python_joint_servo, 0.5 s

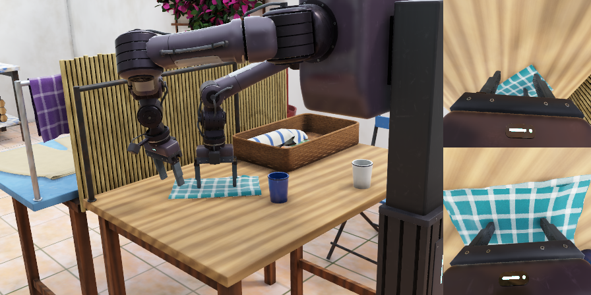R joints 74 -9 -110 43 -67 2 8, 529 36 14, 0 0 -100, -69 -72 0, 100. L joints 84 44 -108 83 -59 9 40, 524 209 83, 0 -24 -97, 100 0 0, 70. Torso joints 795. Camera -588 998 583, 72 -63 -29, -67 -74 -5
right.servo_j([1.298, -0.149, -1.918, 0.743, -1.165, 0.030, 0.141])
right.gripper.move(0.100)
left.servo_j([1.473, 0.773, -1.877, 1.449, -1.035, 0.162, 0.690])
left.gripper.move(0.070)
torso.move(0.795)

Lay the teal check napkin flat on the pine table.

right.servo_j([1.263, -0.083, -1.825, 0.793, -1.194, -0.064, 0.418])
